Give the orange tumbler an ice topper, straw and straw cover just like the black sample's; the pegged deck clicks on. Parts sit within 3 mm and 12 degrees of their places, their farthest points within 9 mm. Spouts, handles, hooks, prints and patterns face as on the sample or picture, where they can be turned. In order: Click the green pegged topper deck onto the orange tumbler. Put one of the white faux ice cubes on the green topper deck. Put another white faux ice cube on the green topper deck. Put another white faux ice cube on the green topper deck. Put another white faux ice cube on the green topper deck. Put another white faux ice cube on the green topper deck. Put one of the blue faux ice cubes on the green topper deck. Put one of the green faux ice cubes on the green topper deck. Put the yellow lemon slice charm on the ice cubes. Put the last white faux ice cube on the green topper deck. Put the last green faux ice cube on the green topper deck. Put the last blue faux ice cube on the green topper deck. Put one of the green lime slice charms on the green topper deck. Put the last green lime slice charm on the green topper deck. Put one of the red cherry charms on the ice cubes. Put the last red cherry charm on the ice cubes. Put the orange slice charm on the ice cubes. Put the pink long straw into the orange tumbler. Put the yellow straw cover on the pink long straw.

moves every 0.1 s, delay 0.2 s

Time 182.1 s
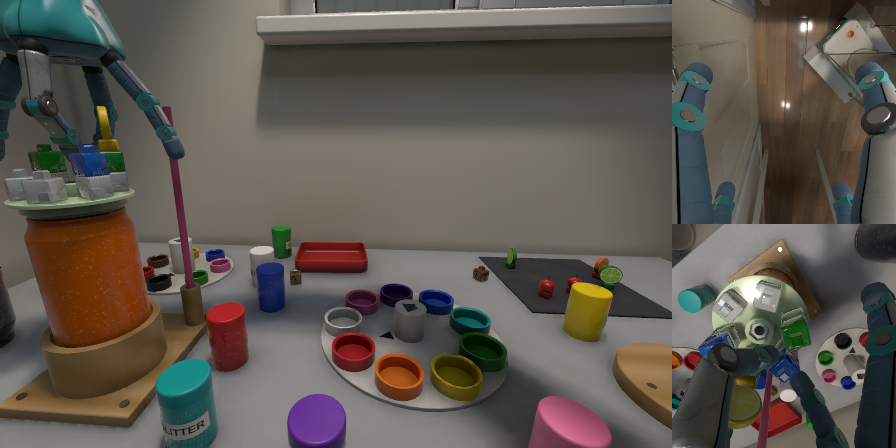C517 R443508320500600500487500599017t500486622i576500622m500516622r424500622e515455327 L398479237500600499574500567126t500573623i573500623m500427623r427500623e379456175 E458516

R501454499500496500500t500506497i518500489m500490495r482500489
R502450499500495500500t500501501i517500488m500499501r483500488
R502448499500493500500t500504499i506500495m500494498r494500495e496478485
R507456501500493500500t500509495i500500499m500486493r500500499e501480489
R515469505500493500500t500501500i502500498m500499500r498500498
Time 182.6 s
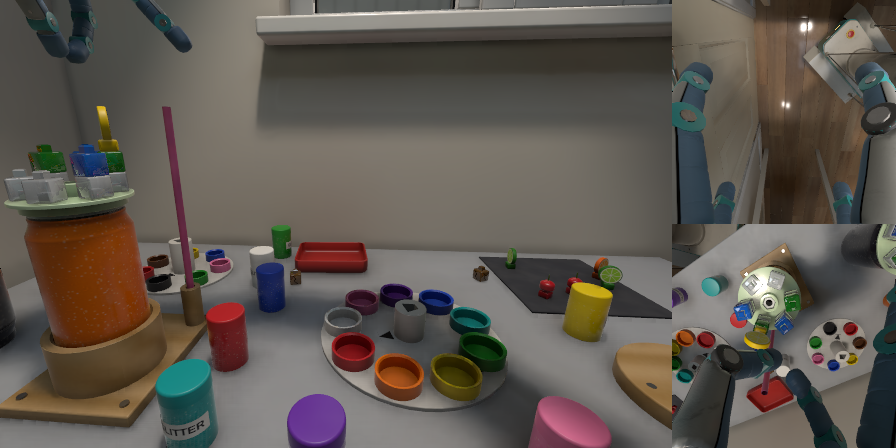C517 R443486320500600500479500598011t500488622i594500610m500512621r406500611e514446322 L398479237500600499574500567126t500573623i573500623m500427623r427500623e379456175 E458516

R525487510500493500500t500506497i500500499m500491496r498500499
R534505514500493500500t500493504i502500498m500509505r495500496
R541517516500493500500i502500498r497500497
R544522517500493500500i502500498r497500497
R545522517500493499500i502500498m500504502e546509520
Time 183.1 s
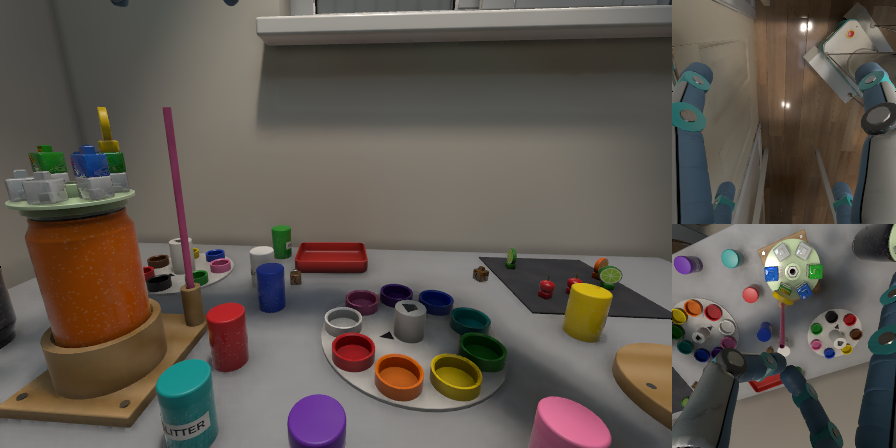C517 R455478325500600500466500594003t500491621i591500613m500508620r406500610e523441325 L398479237500600499574500567126t500573623i573500623m500427623r427500623e379456175 E458516

R545523517500493499500
R545523517500493500500i503500497
R545524518500493500500
R545523518500493500500
R545523518500493500500
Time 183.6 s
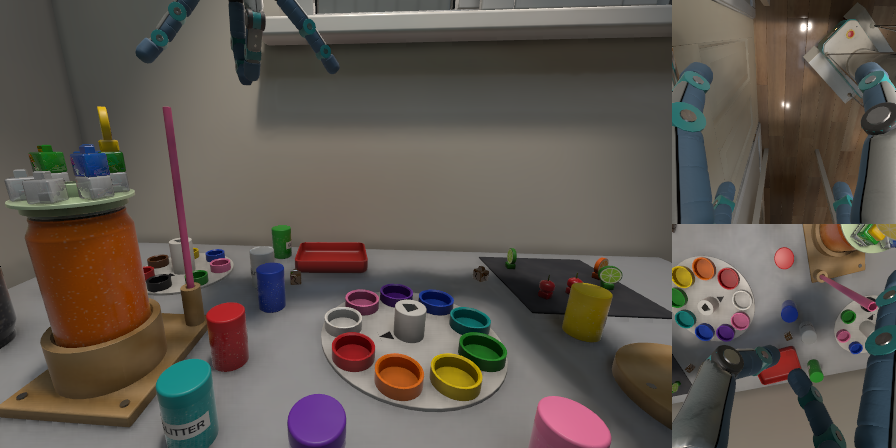C517 R480491335500600500454500589014t500486623i590500614m500514623r404500608e549447336 L398479237500600499574500567126t500573623i573500623m500427623r427500623e379456175 E458516

R545523517500493500500
R545524517500493499500e543509495
R545524518500493499500e541507492
R544523517500493500500
R545523517500493500500
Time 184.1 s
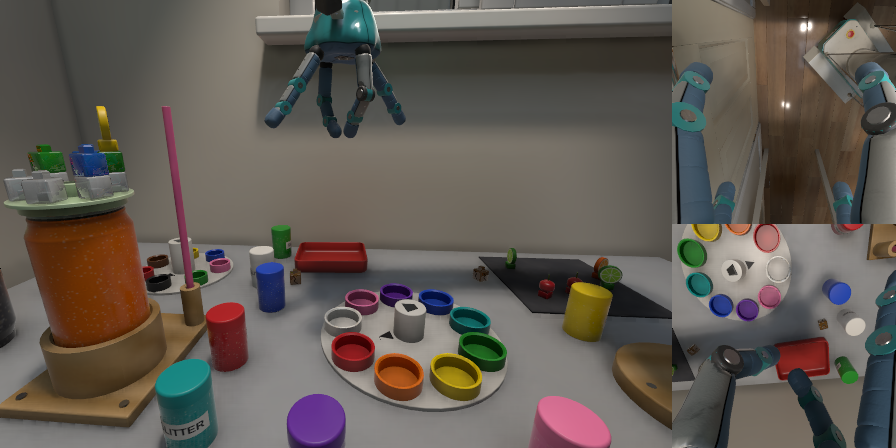C517 R505505345500600500442500581014t500486623i590500614m500514623r404500608e574454337 L398479237500600499574500567126t500573623i573500623m500427623r427500623e379456175 E458516

R545523518500493500500
R545523518500493500500
R545523517500493499500
R544523517500493499500
R544523518500493500500
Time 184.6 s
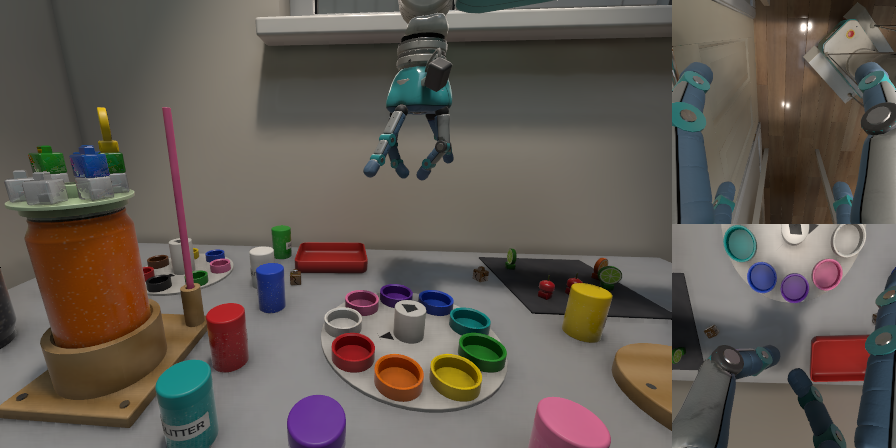C517 R529519355500600500431500573014t500486623i590500614m500514623r404500608e595459329 L398479237500600499574500567126t500573623i573500623m500427623r427500623e379456175 E458516

R545523518500493500500
R546524518500493500500
R544523517500493500500
R544523517500493500500
R543523517500493500500
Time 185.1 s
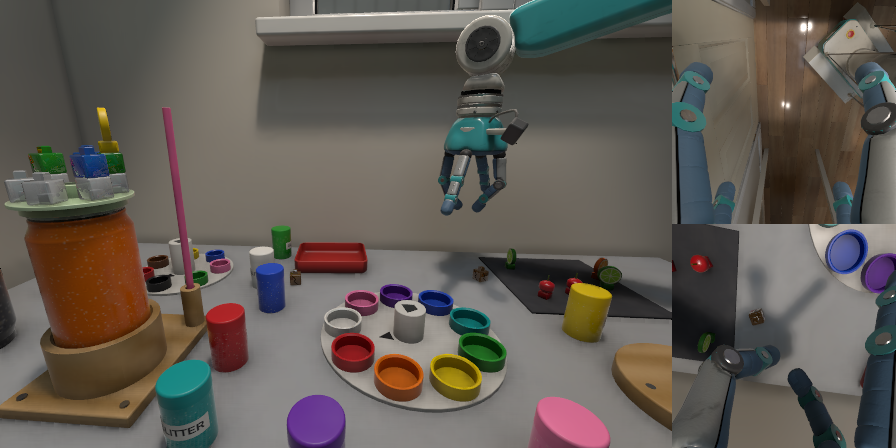C517 R554533365500600499422500563014t500486623i590500614m500514623r404500608e607460321 L398479237500600499574500567126t500573623i573500623m500427623r427500623e379456175 E458516

R542524517500493500500
R537523515501494500500
R528520511501496500500
R517515506500497500500
R508510503
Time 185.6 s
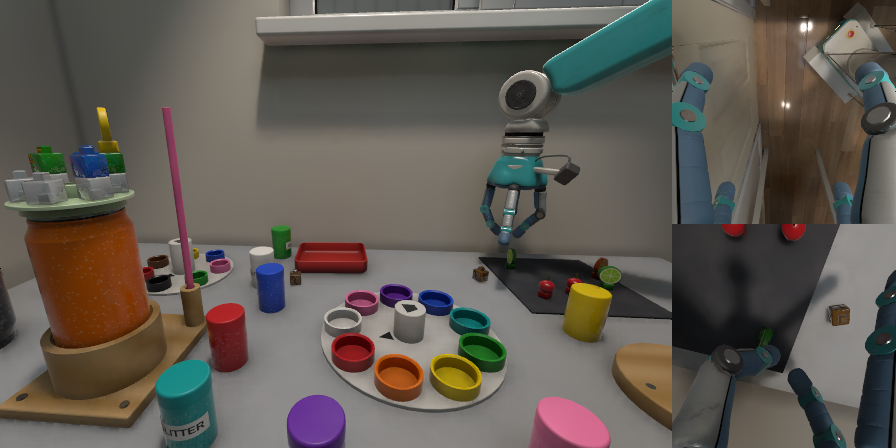C517 R576546374500600500415500553014t500486623i590500614m500514623r404500608e611461318 L398479237500600499574500567126t500573623i573500623m500427623r427500623e379456175 E458516

R503505501
hold
R500499499
hold
hold
R500502500
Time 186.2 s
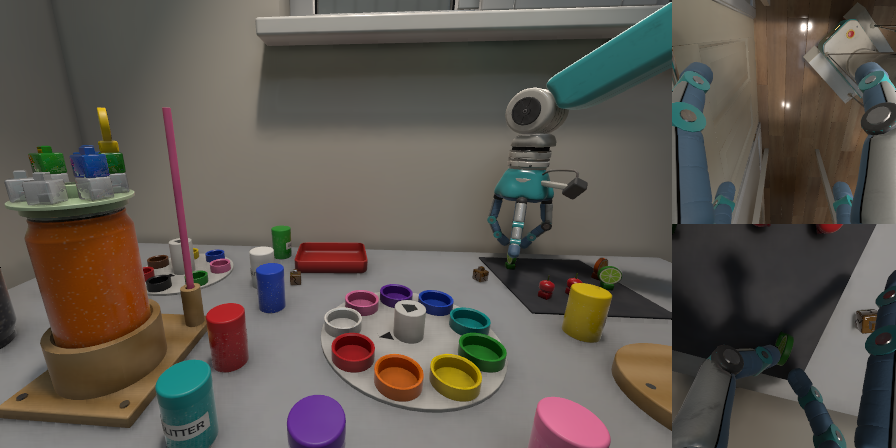C517 R580550375500600500414500552014t500486623i590500614m500514623r404500608e610462319 L398479237500600499574500567126t500573623i573500623m500427623r427500623e379456175 E458516

R500505500
R500508500
R500509500501500500500t500504500i506500494m500496500
R500508500t500505500m500495500
R499505500t500505500m500495500
R500502500t500505500m500495500
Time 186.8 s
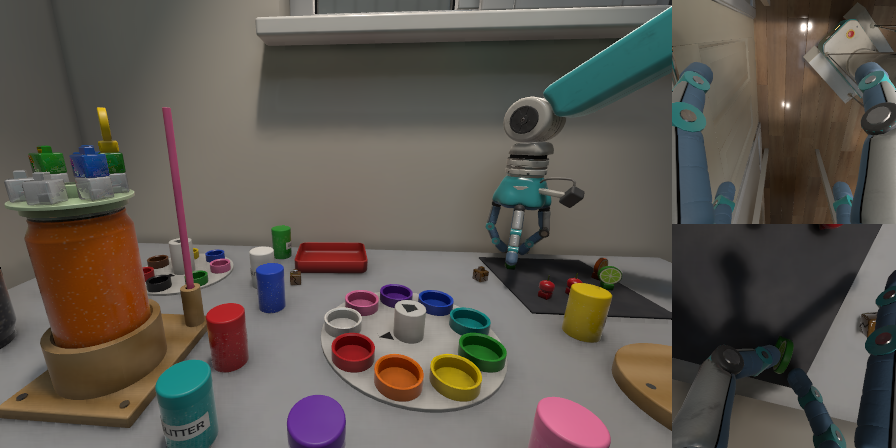C517 R579554376500600500414500552013t500487623i590500614m500513623r404500608e609463320 L398479237500600499574500567126t500573623i573500623m500427623r427500623e379456175 E458516

Rt500505500m500495500
Rt500501499m500498499
Rt500508494i503500498m500486491r503500502
Rt500516488i501500500m500475481r505500504
Rt500521485i497500502m500471476r505500504
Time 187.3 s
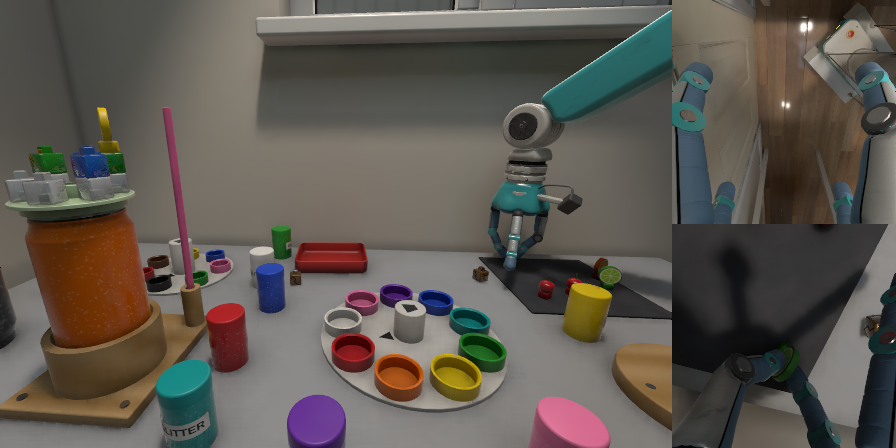C517 R579556376500600500414500552003t500493624i592500612m500509624r404500608e609464321 L398479237500600499574500567126t500573623i573500623m500427623r427500623e379456175 E458516

Rt500520486i494500505r505500504
R500495499i494500504r505500504
R500489499i497500502r505500504
R498480498500499500500i498500501r506500504
R493473495500498500500i496500503r506500504
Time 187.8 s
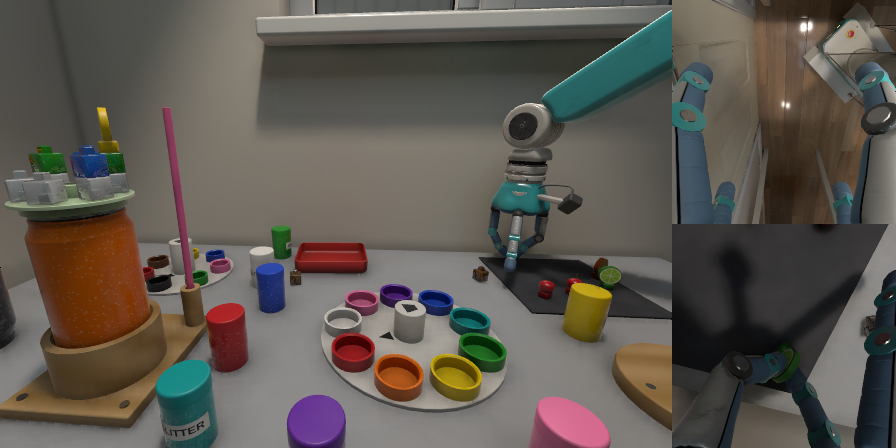C517 R579555376500600500414500552000t500494622i587500616m500507622r410500613e609464321 L398479237500600499574500567126t500573623i573500623m500427623r427500623e379456175 E458516

R486467489500496500500i495500503r506500503
R478465483500493500500i496500502r506500503
R471465479500492500500i499500500r506500503
R467466477500491500500i499500500
R466466476500490500500i497500501r504500502
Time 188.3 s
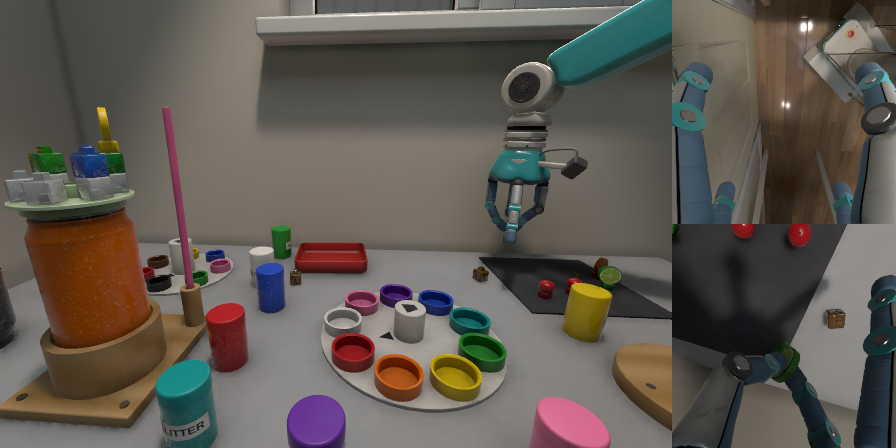C517 R573541371500600501411499546000t500494622i581500619m500507622r418500618e612459316 L398479237500600499574500567126t500573623i573500623m500427623r427500623e379456175 E458516

R465467475500490500500
R465467475499490500500i495500502r503500502
R465467475499490500500
R465466475500490500500
R465466475500490500500
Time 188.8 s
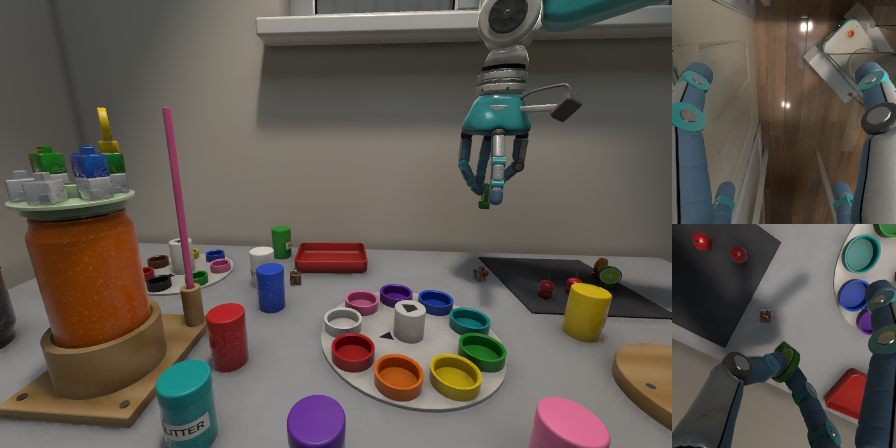C517 R554522358500600501404500529000t500494622i578500621m500507622r423500621e612457315 L398479237500600499574500567126t500573623i573500623m500427623r427500623e379456175 E458516

R465467475500490500500
R464467475499490500500e478495517
R464467476499490500500
R464465475500490500500
R465467475500490500500
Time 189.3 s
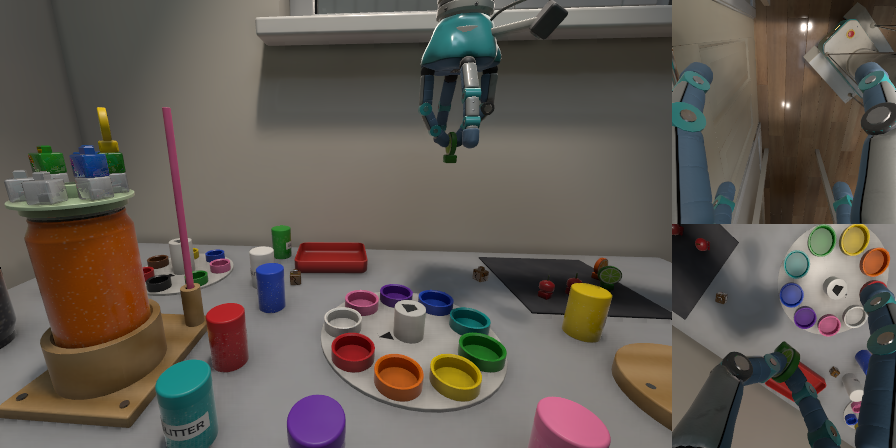C517 R534505345500600500400500510000t500494622i576500621m500507622r425500622e603456323 L398479237500600499574500567126t500573623i573500623m500427623r427500623e379456175 E458516

R464470476500490500500
R461476475500490500500
R458482475499491501500
R455489476499490501500e454489510
R454496477500490500500
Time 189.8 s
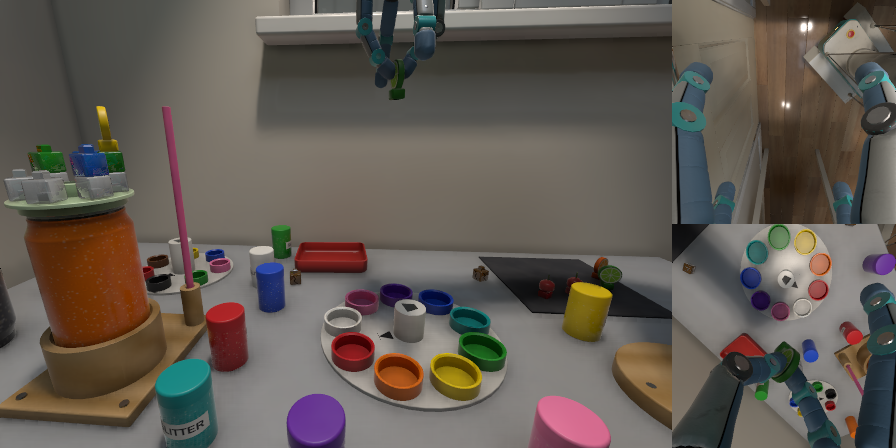C517 R513488331501600500400501490000t500494622i576500621m500507622r425500622e584451333 L398479237500600499574500567126t500573623i573500623m500427623r427500623e379456175 E458516

R452498477500490500500
R452499476500490500500
R452499476500490501500
R452499477500490501500e449496493
R452501479500490500500e450497489
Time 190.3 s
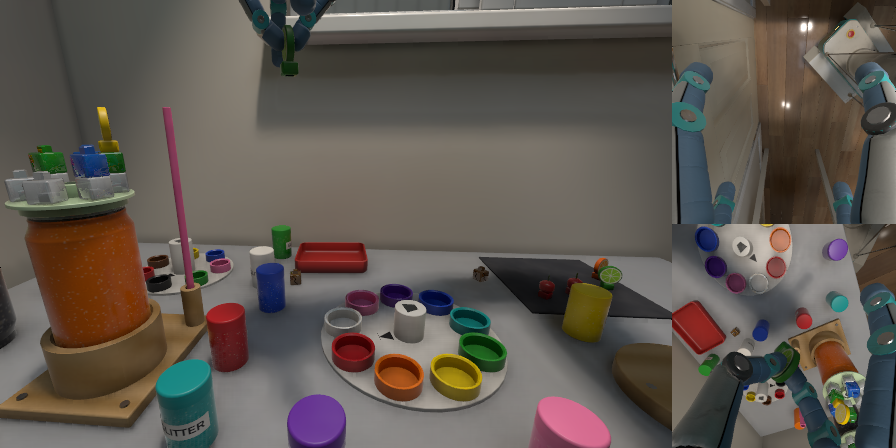C517 R487486318501600500404501472000t500494622i576500621m500507622r425500622e555447336 L398479237500600499574501567126t500573623i573500623m500427623r427500623e379456175 E458516

R452504482500490500500
R452509488500490501500
R452514494500490501500
R454519498500491500500
R457521500500491500500
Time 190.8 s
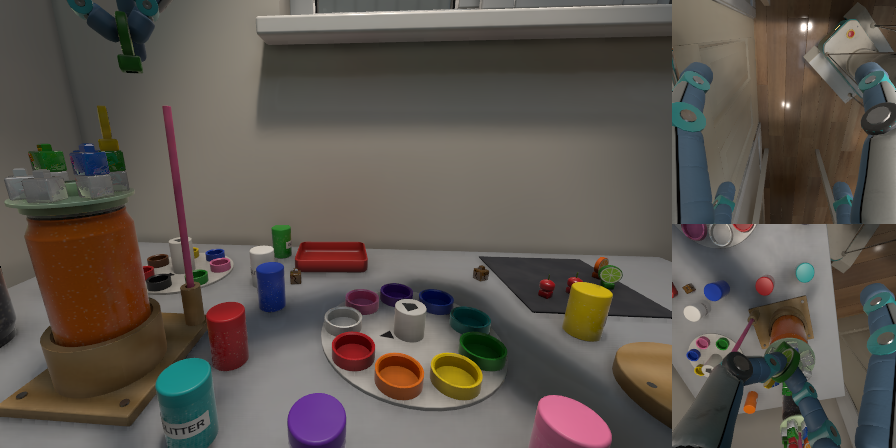C517 R460488308501600500411500454000t500494622i576500621m500507622r425500622e528447330 L398479237500600499574500567126t500573623i573500623m500427623r427500623e379455175 E458516

R465522501500493501500
R475520501500495501500
R486515501
R495510500501499501500e495502498
R500505499
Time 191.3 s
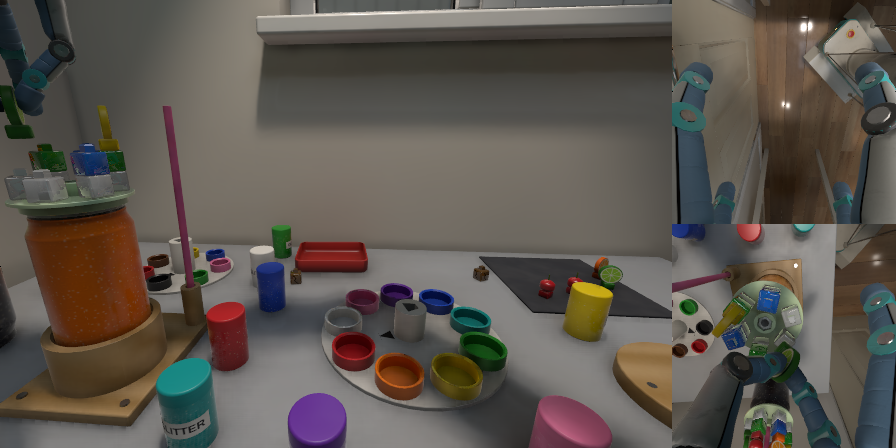C517 R439500308501600499419500441000t500494622i576500621m500507622r425500622e509456323 L398479237500600499574500567126t500573623i573500623m500427623r427500623e379456175 E458516

hold
hold
hold
hold
hold
hold
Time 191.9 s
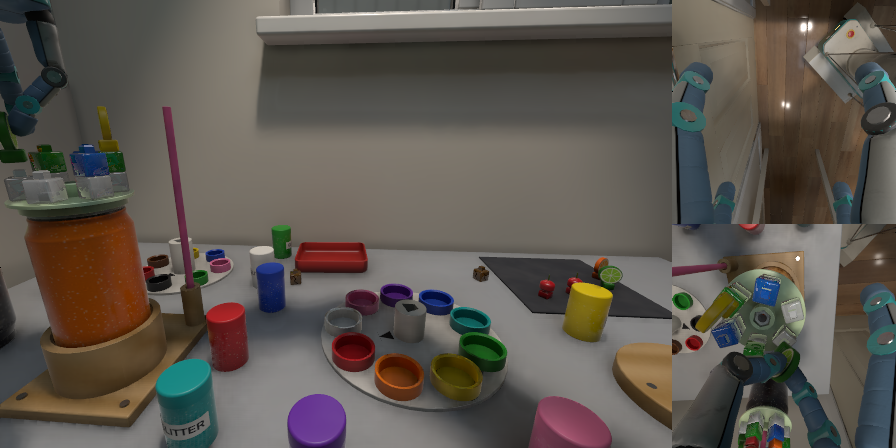C517 R437503308500600500420500440000t500494622i576500621m500507622r425500622e508457322 L398479237500600499574500567126t500573623i573500623m500427623r427500623e379456175 E458516

hold
R502499499
R503501499499502501500
R503503500499503501500
R502504500
R500505499
R500505499
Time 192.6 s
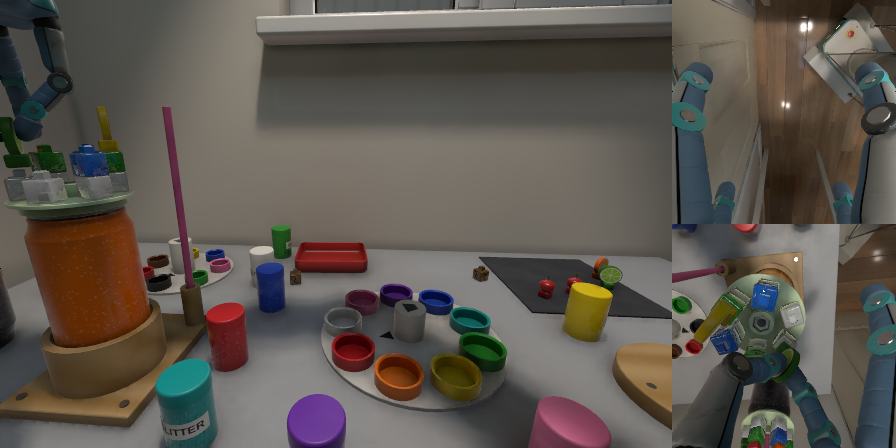C517 R438505308499600499418499443000t500494622i576500621m500507622r425500622e509457323 L398479237500600499574500567126t500573623i573500623m500427623r427500623e379456175 E458516

R501506499
R501506500
R501507500
R501509500
R501511499
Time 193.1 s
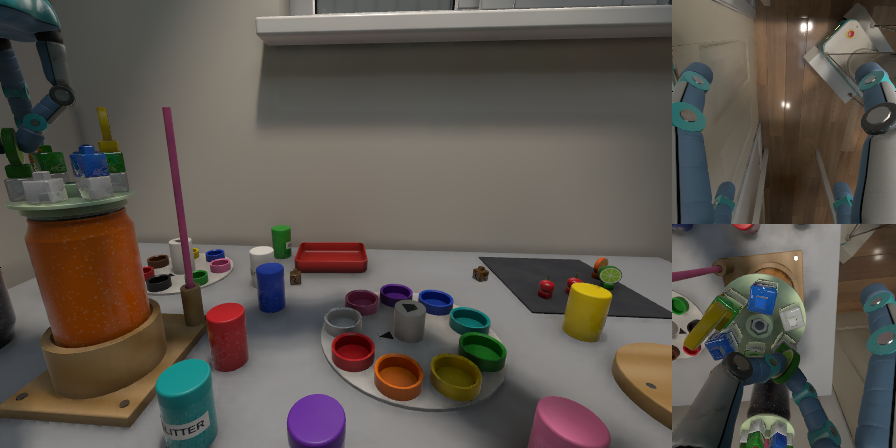C517 R438507308499600499418498443000t500494622i576500621m500507622r425500622e509458324 L398479237500600499574500567126t500573623i573500623m500427623r427500623e379456175 E458516

R500499500500500500500
R501498500
hold
hold
hold
